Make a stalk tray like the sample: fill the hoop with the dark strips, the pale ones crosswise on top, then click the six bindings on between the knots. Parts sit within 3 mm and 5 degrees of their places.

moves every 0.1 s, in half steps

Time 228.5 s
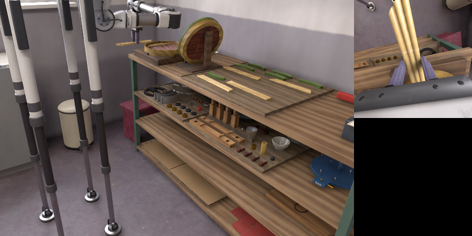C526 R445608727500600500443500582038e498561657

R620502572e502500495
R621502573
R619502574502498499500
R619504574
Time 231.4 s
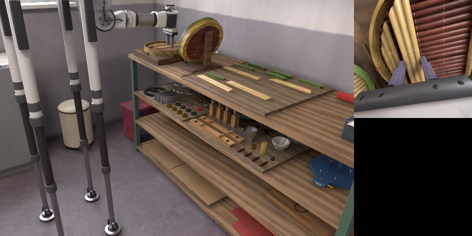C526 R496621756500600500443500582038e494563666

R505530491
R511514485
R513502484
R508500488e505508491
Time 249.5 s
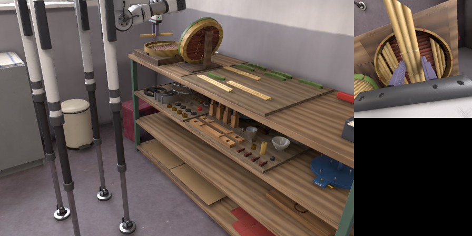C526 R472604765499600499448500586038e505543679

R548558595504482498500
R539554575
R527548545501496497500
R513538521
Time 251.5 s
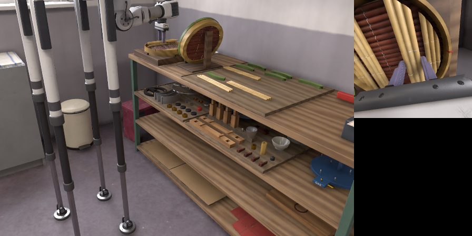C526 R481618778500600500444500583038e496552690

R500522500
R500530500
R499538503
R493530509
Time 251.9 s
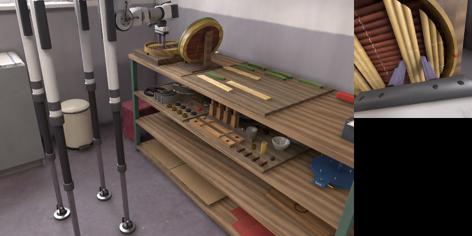C526 R481625778500600499444500583038e496555690

R489516515
R488502518
R491500515
hold
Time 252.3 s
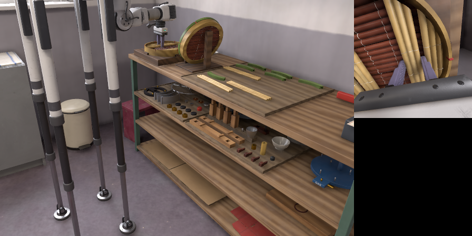C526 R479625782500600499444501583038e492557693

hold
hold
R500500500501500502510
R500500500500500500504
R500500500500500500500
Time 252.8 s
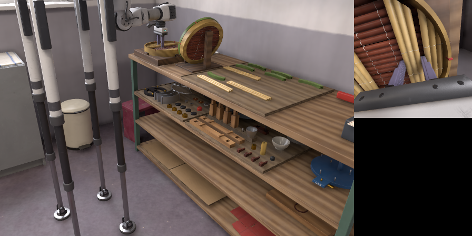C526 R479626782500600500444500583044e492557693

hold
hold
hold
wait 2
R500488500
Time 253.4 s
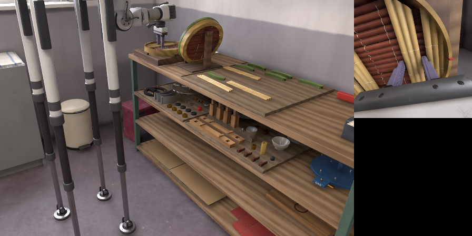C526 R479625782500600500444500583042e492557693

R500476500
R500462500
R500458500
R500456500
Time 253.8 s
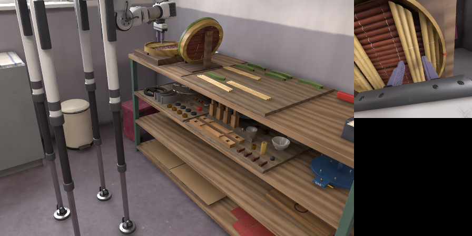C526 R479618782500600500444500583042e492554693

R496458495500500500508
R478462468
R461470436500502500500
R450472406500506500500
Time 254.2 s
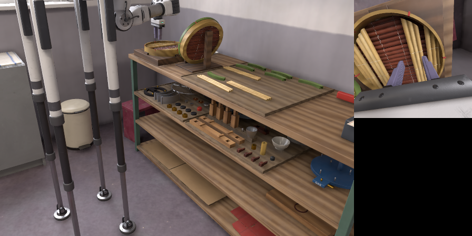C526 R474611774500600500444500583050e497549689

R447472386500510500500
R450470373498514501500
R459470368498518501500
R469470368498524501500
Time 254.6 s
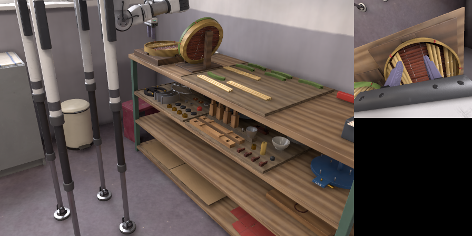C526 R464604749501600501453499588050e509542674

R477472365496528502500
R487472363497528503500
R496472363498528501500
R506470363498528501500
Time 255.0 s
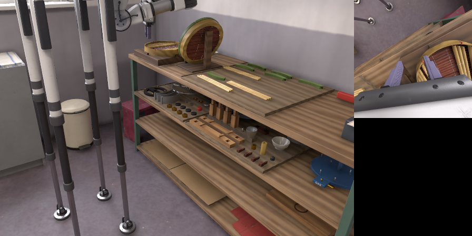C526 R462599722501600501471499596050e518536655

R514470365498530501500
R525472366498530501500
R535476369496528502500
R547478373496528502500
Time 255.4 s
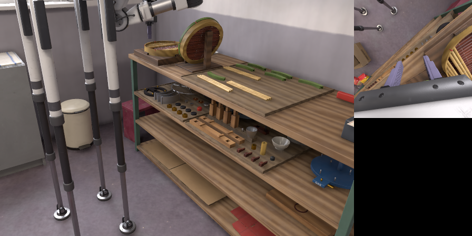C526 R467593695500600501491499600050e523531628

R557482375498528501500
R570486380498530501500
R579488387498530501500
R593494399498528501500
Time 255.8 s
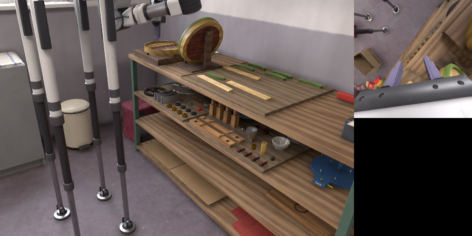C526 R482590671500600501511499599050e518534593

R600500407498528501500
R612506419500528500500
R618510430500528500500
R625514442500528500500
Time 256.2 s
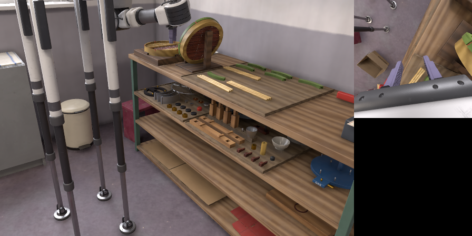C526 R504591656499600501530499595050e506542568

R630518453499530498500
R634522464499530498500
R636526474499530498500
R639530486499528498500
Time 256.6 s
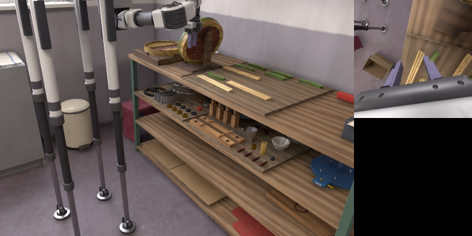C526 R530596649499600501549500587050e503546563

R639532497499528498500
R638534508499528498500
R634538516499528498500
R632542526499528498500
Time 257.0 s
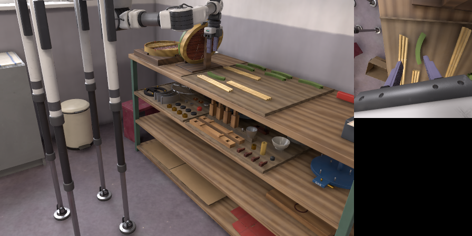C526 R557603650499600500564501576050e510549572

R630546533501528497500
R628550543501528497500
R624554549501524497500
R616558556499518498500
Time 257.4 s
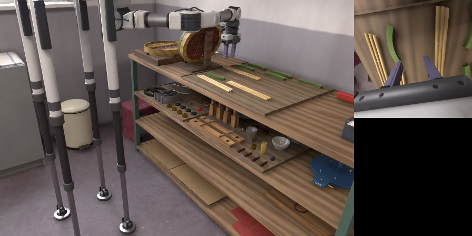C526 R581613658499600500577501564050e520553590

R609560561501514497500
R593558559501510497500
R573552552
R548544537
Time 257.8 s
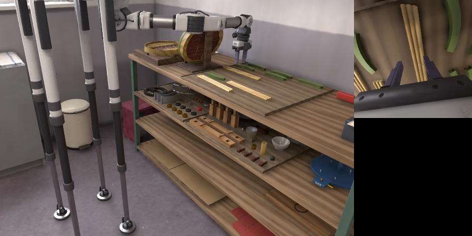C526 R598624669499600501580501559050e526559614

R526536522
R510522509
R503508503
hold
hold
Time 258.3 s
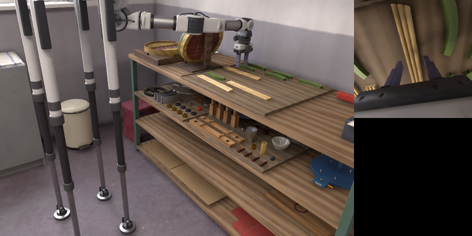C526 R600628671499600500580500560050e526562621

hold
R506514489499504498500
R511528478499506498500
R507538480
R501538493500502500500
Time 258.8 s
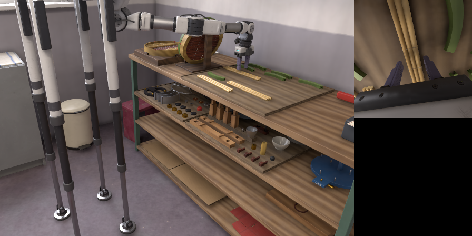C526 R602632668500600500582500557050e526564620

R500530500
R501522502
R502512499
hold
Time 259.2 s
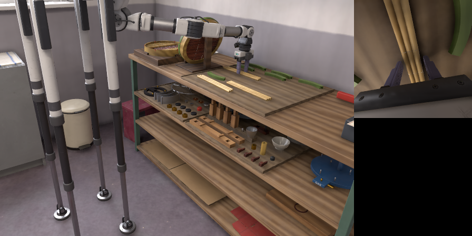C526 R602637668500600500582500557050e526566621

hold
R498500501500500500479
hold
hold
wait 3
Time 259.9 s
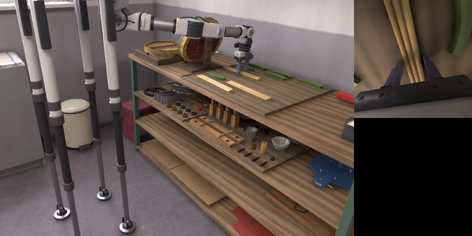C526 R602637668500600500582500557050e526566620

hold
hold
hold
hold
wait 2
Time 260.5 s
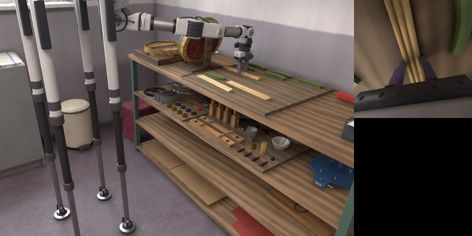C526 R602637668500600500582500557038e526566620

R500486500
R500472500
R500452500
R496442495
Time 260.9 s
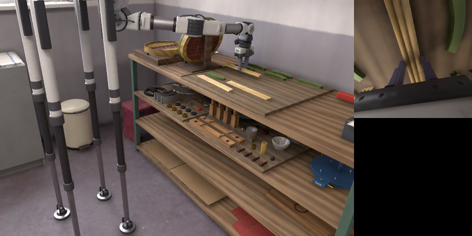C526 R601632668500600500582500557038e526564619

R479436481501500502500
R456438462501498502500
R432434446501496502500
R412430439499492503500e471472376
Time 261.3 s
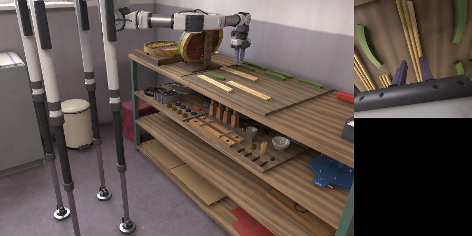C526 R592617660501600500581499559029e524557604

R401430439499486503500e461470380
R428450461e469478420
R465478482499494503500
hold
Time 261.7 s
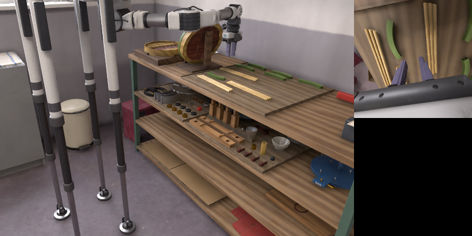C526 R580609653501600500577499563029e519553587

hold
hold
hold
R520522511500502500521
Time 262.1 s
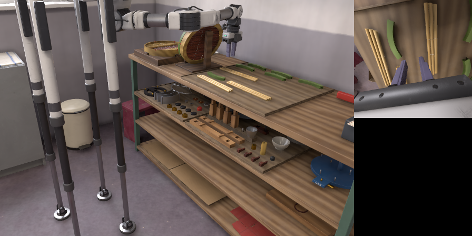C526 R580609653500600500577500564029e519553588

R538544525500504500500
R548556532500504500500
R547554530499504498500
R543548526501504497500
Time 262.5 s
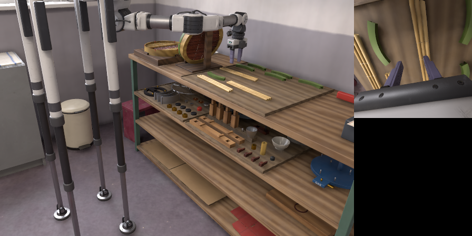C526 R588619658499600500579501561050e523557598

R538542523501504497500
R534538519
R528530516500502500500
R517518510500502500500
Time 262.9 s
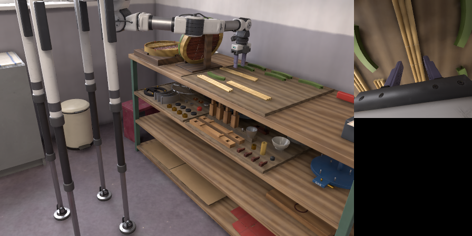C526 R596627663499600500580501560050e525561607

hold
hold
hold
hold
R500516500
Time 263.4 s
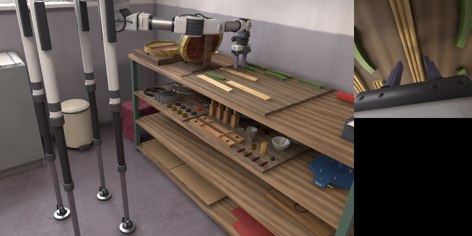C526 R596627663500600500581500559050e525562608

R501530502
R501542502
R501542502
R499536498
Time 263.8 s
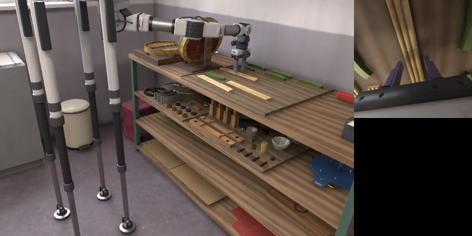C526 R596635663500600500580500559050e525565609

R500524500
R500512500
hold
hold
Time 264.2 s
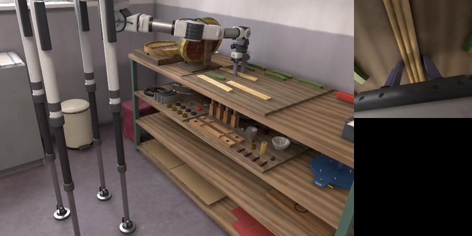C526 R596638663500600500580500559050e525567610

R500500500501500497479
hold
R500500500500500500500
R500500500
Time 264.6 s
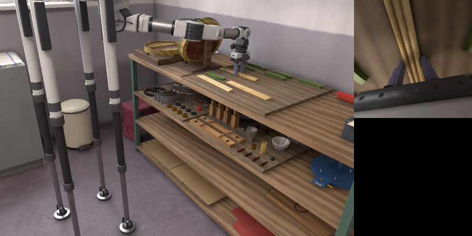C526 R596638663501600500581499559039e525567609

hold
hold
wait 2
R500488500
R500472500
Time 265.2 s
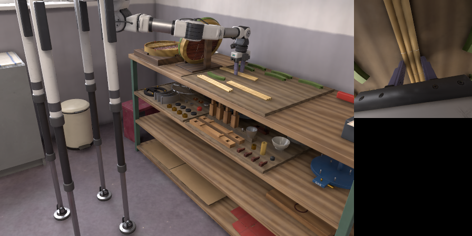C526 R596637663500600500580500559038e525567609

R500452500
R495440498
R477436481
R452438461
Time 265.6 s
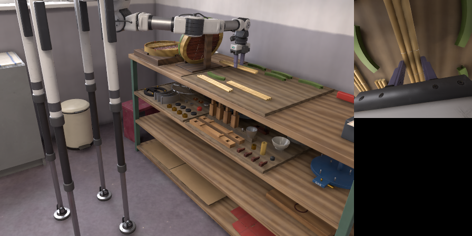C526 R593625661501600500580499559038e525561605

R426436446501496502500
R407432441499490503500
R395432444499484503500
R388432449499480503500e448470400
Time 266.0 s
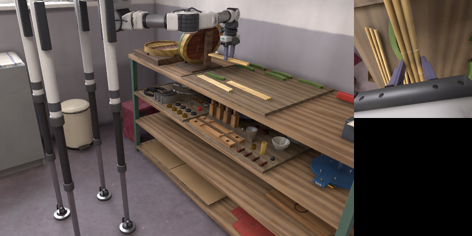C526 R574611650501600500576499565038e517553584

R384436455499476503500
R382438460499474503500
R379440470499472503500
R375442476501472502500
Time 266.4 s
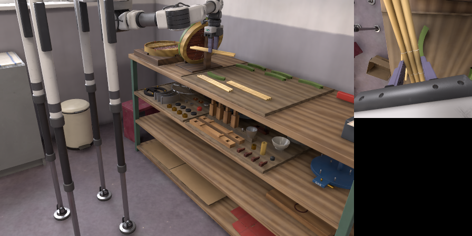C526 R551599643501600500562499578038e507548567

R372446483499472503500
R371450490499470503500
R369454502499470503500
R368456511499472503500
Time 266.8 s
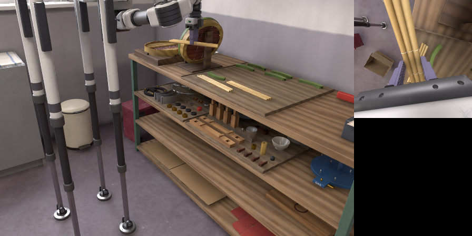C526 R525588642501600500546500589038e497543558

R369460524499472503500
R371466534501472502500
R375472547501470502500
R377478559500470504500
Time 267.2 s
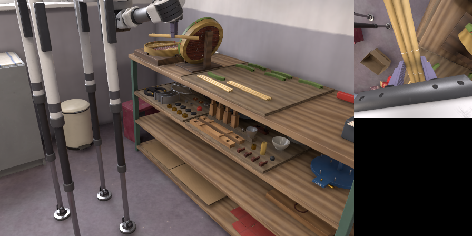C526 R499582650501600500527500596038e497537560

R383484574500472504500
R392492585501472502500
R404502598501472502500
R415510609501470502500
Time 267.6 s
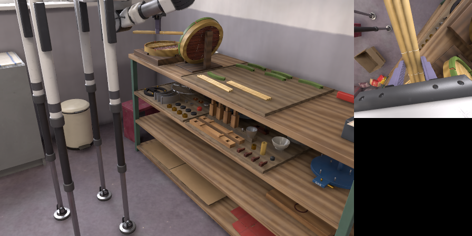C526 R479581667501600499508501600038e510528580

R428518618501470502500e571490678
R438526623503472501500e556506684
R454534629503472501500
R465538631503472501500
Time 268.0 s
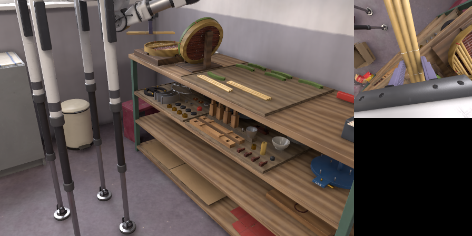C526 R468586692500600499488501599038e520525616

R477540633503470501500
R486542635503472501500
R499544634503472501500
R507544633503472501500
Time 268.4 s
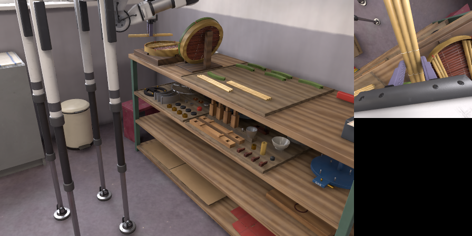C526 R466595718500600499469501595038e519530644

R516544634504470498500
R522544633504472498500
R532544632502474499500
R540544628503476501500
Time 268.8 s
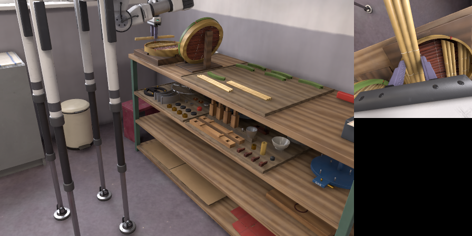C526 R472604744500600499451501587038e514538663

R549544625503482501500
R556542620504486498500
R558538604
R554532584
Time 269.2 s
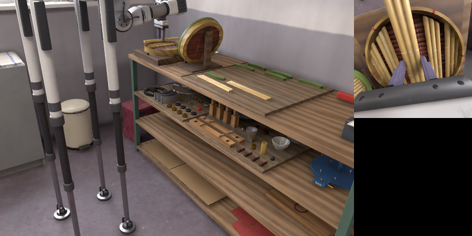C526 R482612766500600499444500583038e506546678

R537530554502498499500
R520528527
R506518510
hold
